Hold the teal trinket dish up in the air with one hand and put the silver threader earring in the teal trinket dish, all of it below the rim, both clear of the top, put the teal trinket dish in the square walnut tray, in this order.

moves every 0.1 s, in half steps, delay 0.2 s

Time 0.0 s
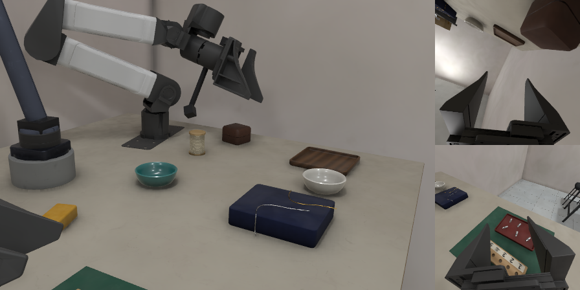C518 R472535309595530503513469406075 L520538465584527452543522588075

hold
R503500503497498501500 L502500494499502504500
R507500509493494502496 L505500487497502507495
R512502518487488501500 L508498475492504514500
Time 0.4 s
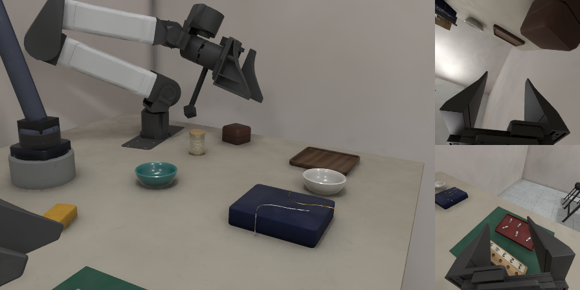C518 R472535309595530503513469406075 L520538465583528452543522588075

R520504527480480503496 L509496461489508522496
R523506535474474505500 L504494450487512529500
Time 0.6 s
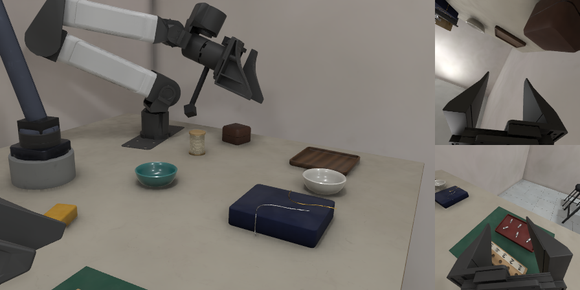C518 R473535310595531504515466407071 L521538463582529451543524587070

R525504540472472506497 L497494447487512534496
R526504544470470506500 L484498447488512536500
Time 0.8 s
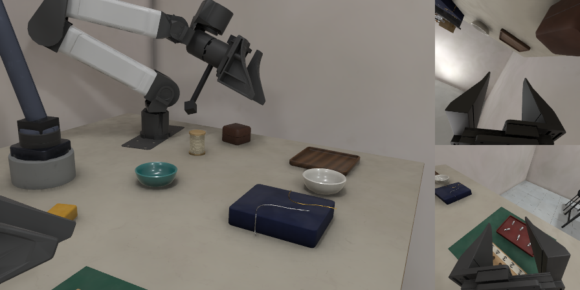C518 R475535312594532509522461411067 L522538460579533448543531585066

R528506545468470505496 L473500447489514539495
R530508546468470505500 L461500444493514540500
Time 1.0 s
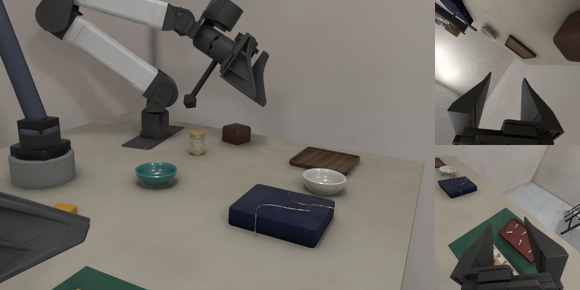C518 R477535316593535515531453417064 L521537455573539444542539582062

R528508543468470505497 L451498444497512540495
R528508545468470505500 L441500443501512541500
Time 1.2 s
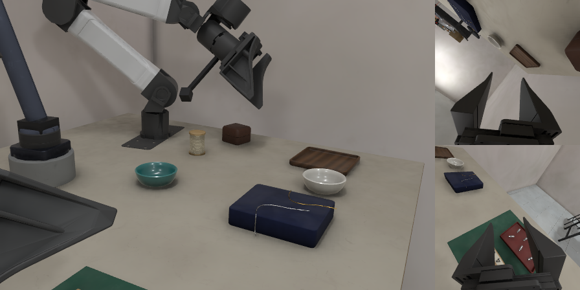C518 R480536320590538520539446425060 L519537450565546439540547579057

R528506545468470505496 L435502445504512540494
R530506546468470505500 L432506448508510540500
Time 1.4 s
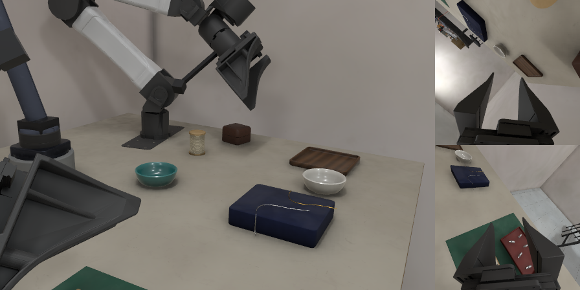C518 R483536324588542524547440435057 L514536444557553437537552577052

R530506544468470505497 L429510451513510537494
R530506544468470505500 L425514456518510537500
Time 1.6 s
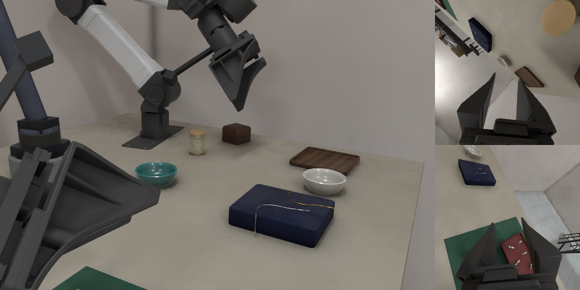C518 R486537329584546528553435446053 L508537439547560436532556576046

R528504543468470505496 L422516459523510535494
R526506542470470506500 L416520461527510530500
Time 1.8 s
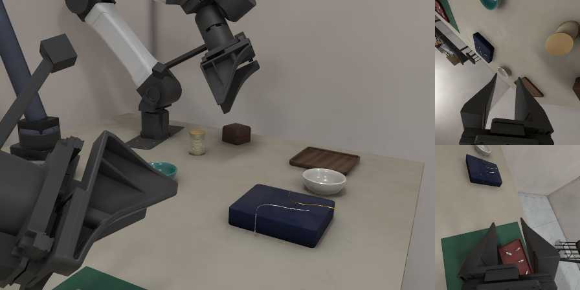C518 R488537333581550531559431459050 L502538434537568437528556578040

R526506542470468506497 L414522462532512523494
R526506544470470506500 L419526466535512516500
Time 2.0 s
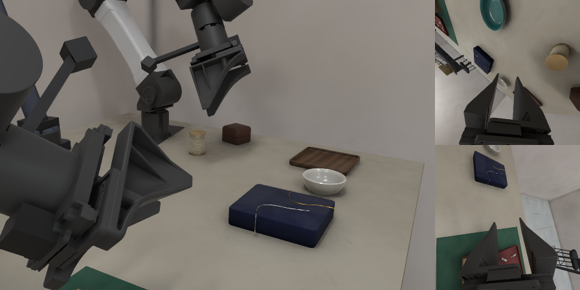C518 R491538337577554534563428472046 L495539430527576442524553581034

R523506545468470505497 L424530470537512510500
R523506545468470505500 L438538476531508503500
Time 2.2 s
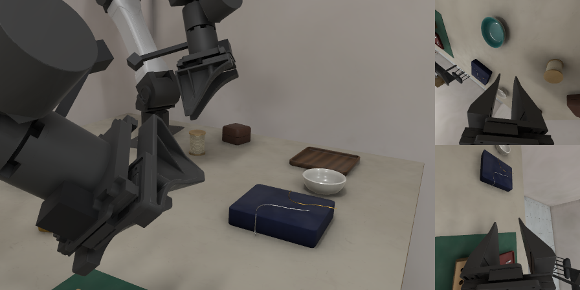C518 R494538341572559536567427485043 L486541426519584449524547585028

R524506544468470505496 L457548477521506502500
R526506542470470506500 L477550481513504501500
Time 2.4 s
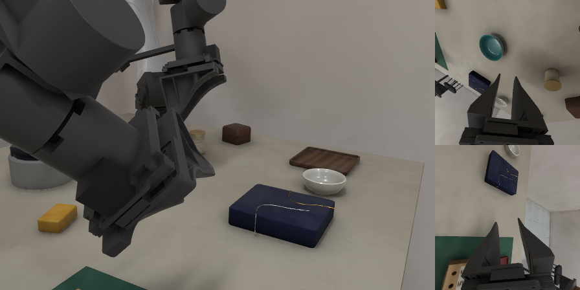C518 R496539345568564536568427499040 L480544423515589458526538589028

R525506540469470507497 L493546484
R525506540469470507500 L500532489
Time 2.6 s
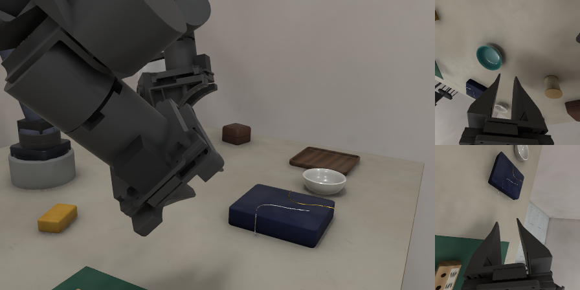C518 R499539349564568536569429513036 L476549421514592463527532591028

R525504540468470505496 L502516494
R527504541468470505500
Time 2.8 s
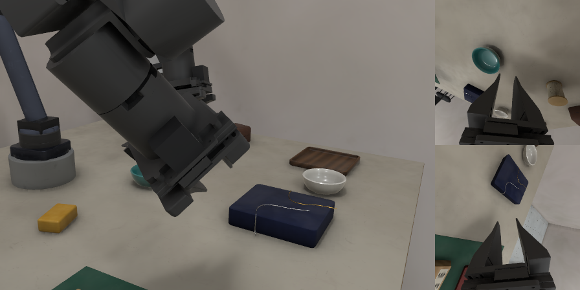C518 R501539353559573535569432527033 L476553420514592464528531591028

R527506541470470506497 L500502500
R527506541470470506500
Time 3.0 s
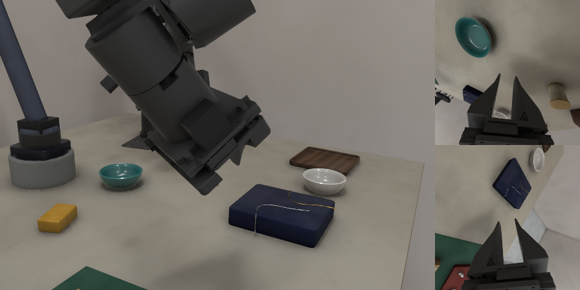C518 R504540356554577533566437540029 L476554419514592464528531591028

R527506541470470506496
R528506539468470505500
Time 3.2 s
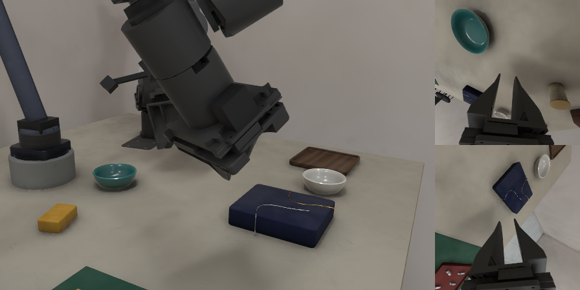C518 R507540360550581530563442552026 L476554419514592464528531591028

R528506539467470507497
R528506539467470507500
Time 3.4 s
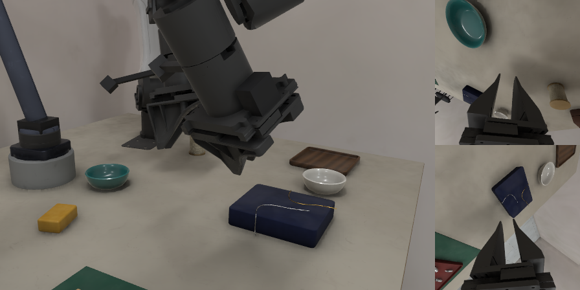C518 R510541364546585526558449563022 L476554419514592464528531591028

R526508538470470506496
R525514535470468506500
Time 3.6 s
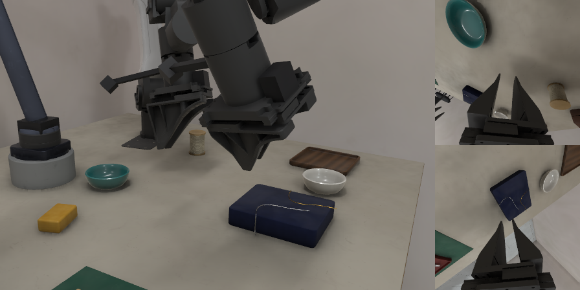C518 R512541368542588522553457573019 L476554419514592464528531591028

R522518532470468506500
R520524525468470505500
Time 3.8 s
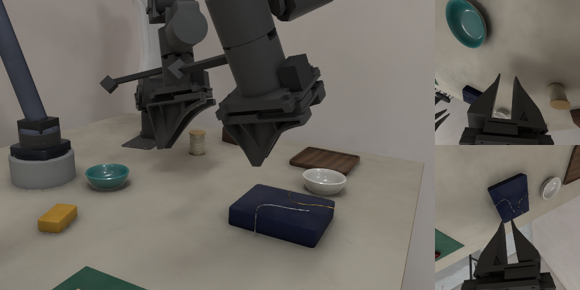C518 R515542371539591517546465582015 L476554419514592464528531591028

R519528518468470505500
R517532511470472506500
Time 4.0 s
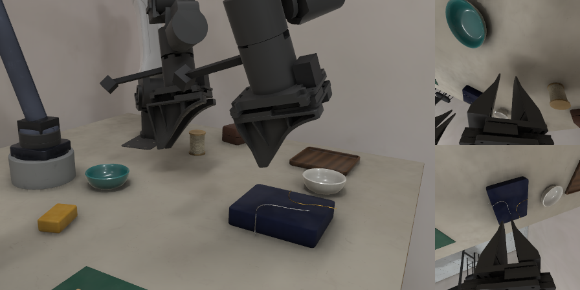C518 R517544374536593512537474589015 L476554419514592464528531591028

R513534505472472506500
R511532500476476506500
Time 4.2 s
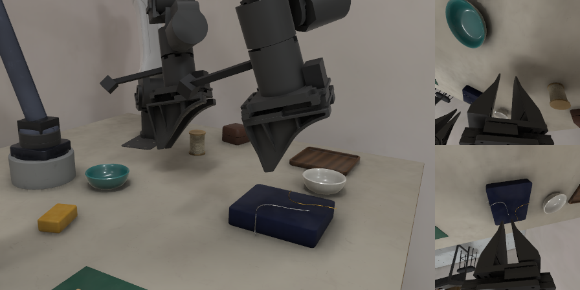C518 R519546376534594505529484594015 L476554419514592464528531591028

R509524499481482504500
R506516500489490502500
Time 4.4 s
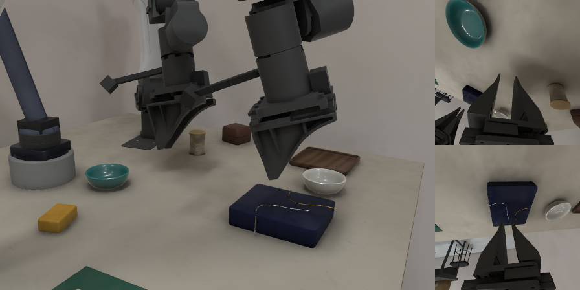C518 R520549376531595500521493598015 L476554419514592464528531591028

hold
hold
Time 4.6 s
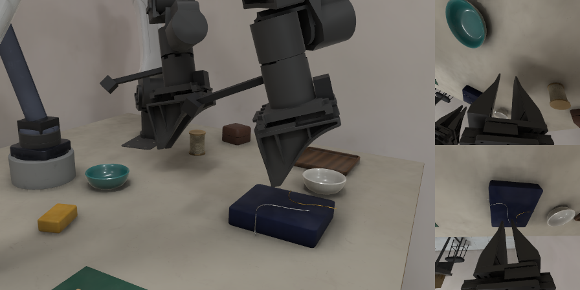C518 R521551376531595497516498599015 L476554419514592464528531591028

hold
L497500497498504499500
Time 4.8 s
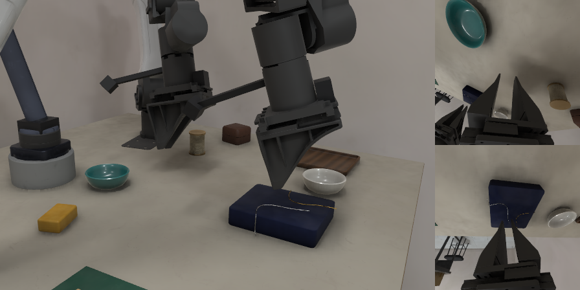C518 R521552376530595496515500599015 L476554419514592464528531591028

L491500495498508499500
L484500492498518499500
L475500488498526499500
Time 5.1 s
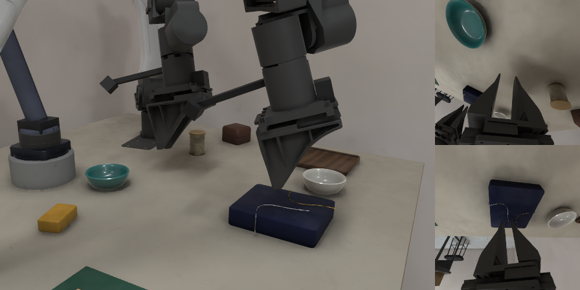C518 R521552376530595496515500599015 L475554419513592464529531590028

L468498483498532499500
L462496481498536499500
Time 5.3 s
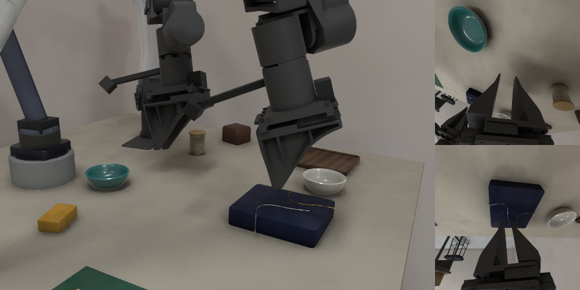C518 R521552376530595496515500599015 L473554418511592463535532588028

L460496480498538499500
L460496480498538499500
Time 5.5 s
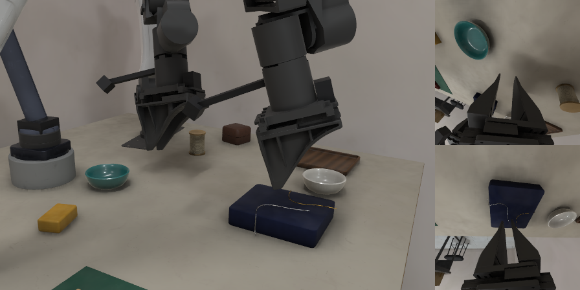C518 R521552376530595496515500599015 L470554417508592461544532584028

L462496481498536499500
L465496484497532501500
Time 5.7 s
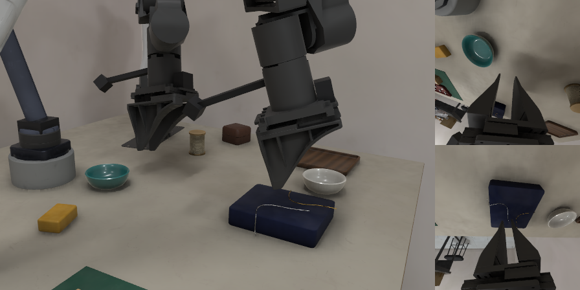C518 R521552376530595496515500599015 L467553415503592460554532578028

L473498487497524501500
L482498491498518499500
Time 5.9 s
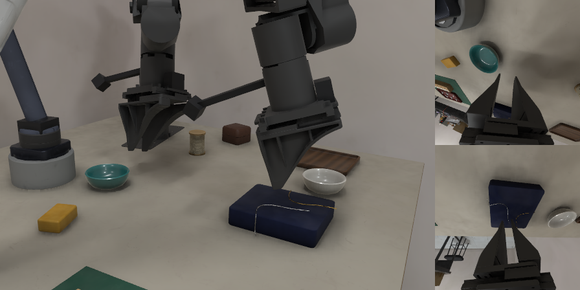C518 R521552376530595496515500599015 L463553413499591459562533571028

hold
L496500499
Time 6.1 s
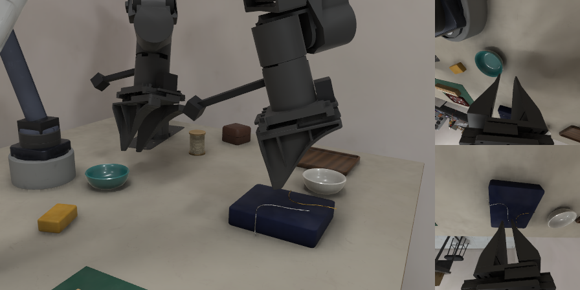C518 R521552376530595496515500599015 L461553412495591459567534566028

hold
hold
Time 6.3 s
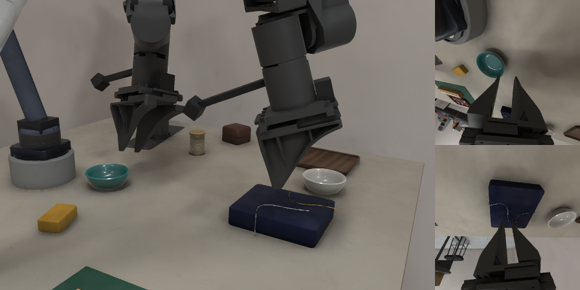C518 R521552376530595496515500599015 L460553412495591459569533564028

L497512490499502502500
L496524483499502504500
L495532479499502504500
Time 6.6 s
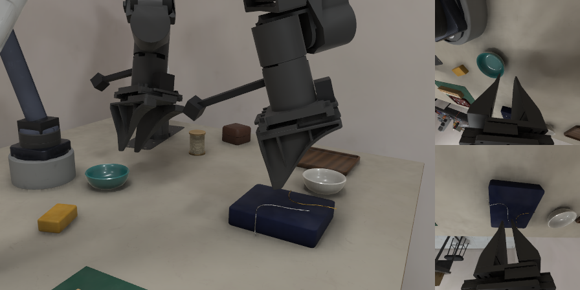C518 R521552376530595496515500599015 L460553412495591459569533564028

L495534481
L496532483
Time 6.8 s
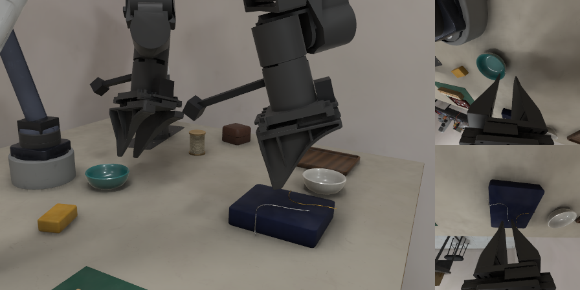C518 R521552376530595496515500599015 L460555410493591458569534563028

L495526485
L497516490
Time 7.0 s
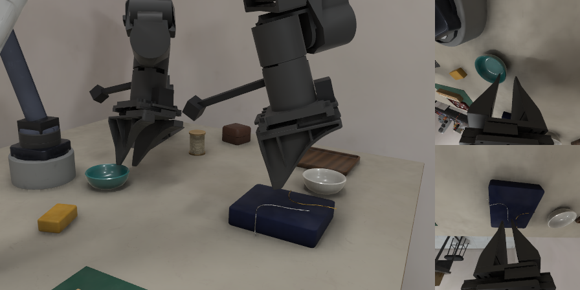C518 R521552376530595496515500599015 L459559408493591458569535563028

hold
hold
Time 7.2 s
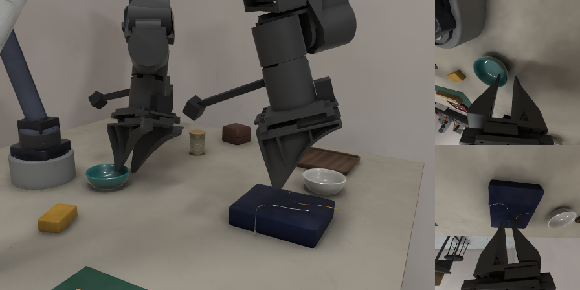C518 R521552376530595496515500599015 L459561407492590458569535563028

L500502500500500500472
hold
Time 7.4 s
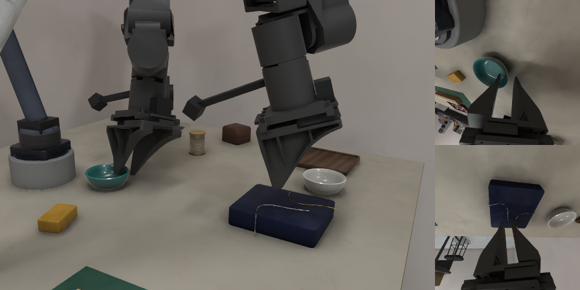C518 R521552376530595496515500599015 L459561407492590458569535563028

hold
L502504505
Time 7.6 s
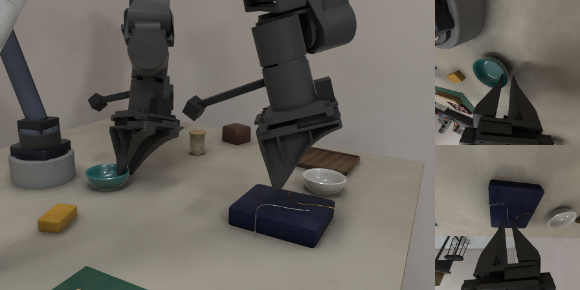C518 R521552376530595496515500599015 L459561406492590458569535563007

hold
hold
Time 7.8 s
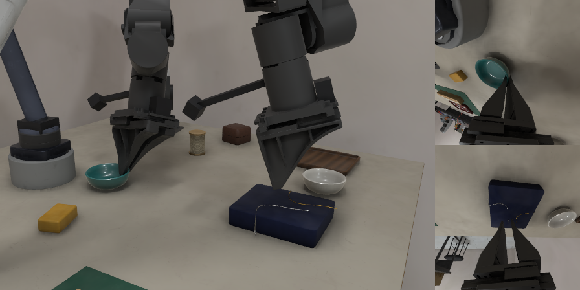C518 R521552376530595496515500599015 L459561406492590457569536562004

R502512501500494500500 L502490505
R504522501501490498500 L503474508
R505528504501490498500 L502448505
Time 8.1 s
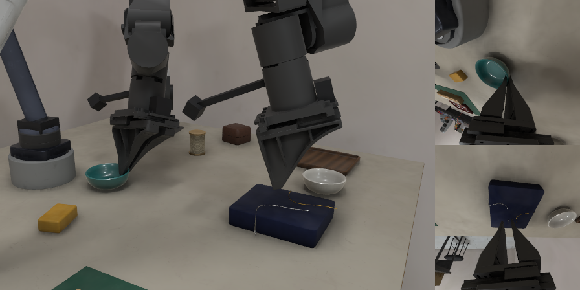C518 R521552376530595496515500599015 L459561406492590457569536562004

R502530505501490498500 L501432503
R503526503 L500436500
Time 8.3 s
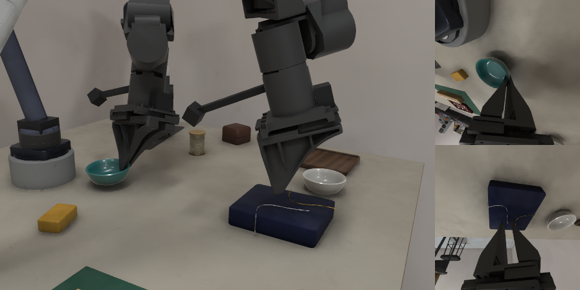C518 R522555376531595497511499599015 L459558407492590458569535563004

R500522500 L500452500
L500472500
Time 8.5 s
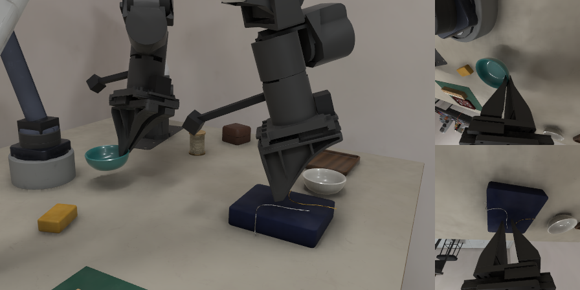C518 R522557377532595498509499600015 L459551407492590458570535563004

hold
hold
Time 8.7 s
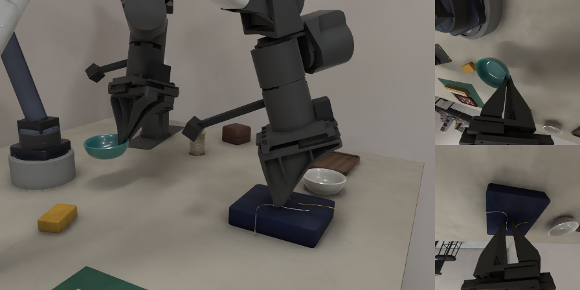C518 R522559377532595498508499600015 L459547407492591458570535563004

hold
R499504502
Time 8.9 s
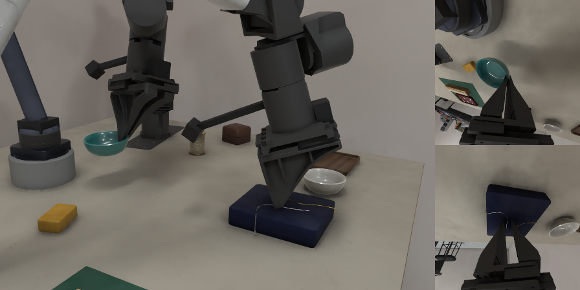C518 R522559377532595498508499600015 L459547407492591458570535563004

hold
hold
R500504500501498503497
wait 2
R499504502500500500497
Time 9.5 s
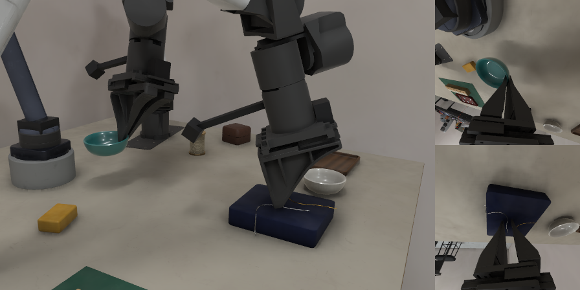C518 R522559376532595499508499600012 L459547407492591458570535563004

hold
R498506499500500500497
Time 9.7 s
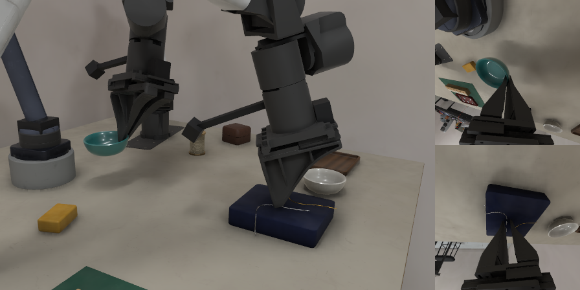C518 R522559377532595499508499600008 L459547407492591458570535563004

hold
hold
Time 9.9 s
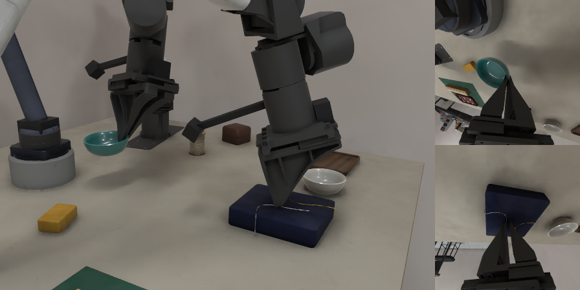C518 R522559377532595499508498600001 L459547407492591458570535563004

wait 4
R498494499
R496482499
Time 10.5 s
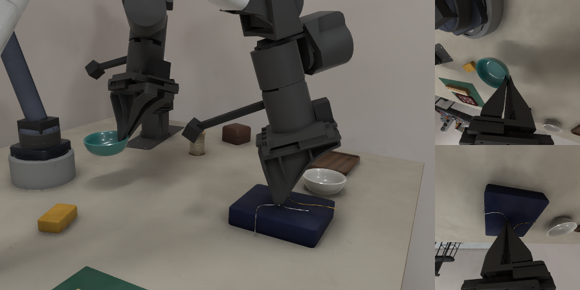C518 R522559377532595499508498600000 L459547407492591458570535563004

R498470499501502503500
R497458501506504502500
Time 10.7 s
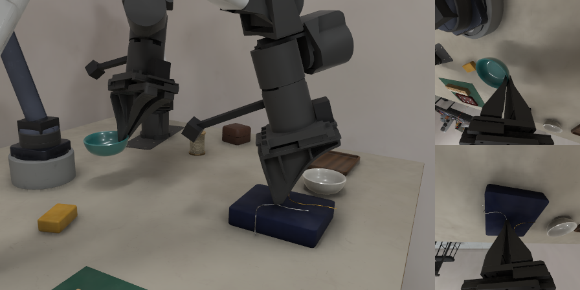C518 R522558377532595499508498600000 L459547407492591458570535563004

R499442504512506502500
R499428502518508505500
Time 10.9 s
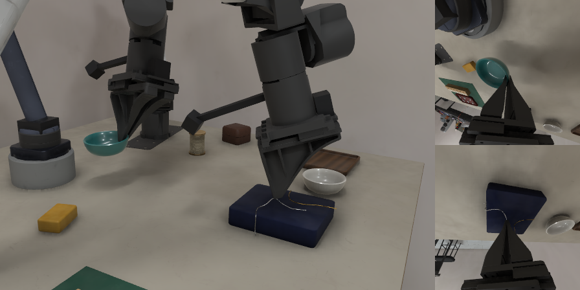C518 R522555377531595500508498600000 L459547407492591458570535563004

R502420501519508505500
R502422501519508505500
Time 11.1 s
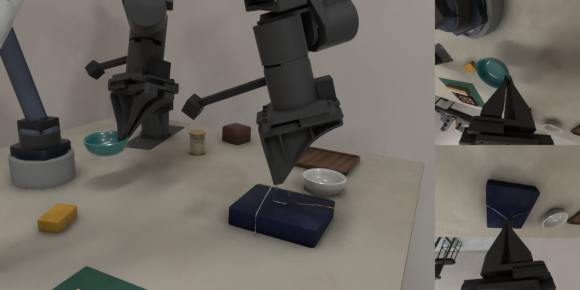C518 R522550377530595503510493599000 L459547407492591458570535563004

R500434500516508504500
R497452501512506502500
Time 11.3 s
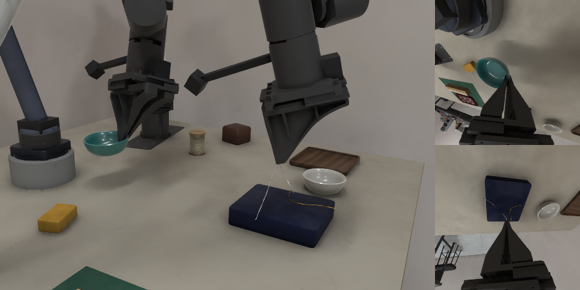C518 R522542377529595508513487598000 L459547407492591458570535563004

R497474501
hold
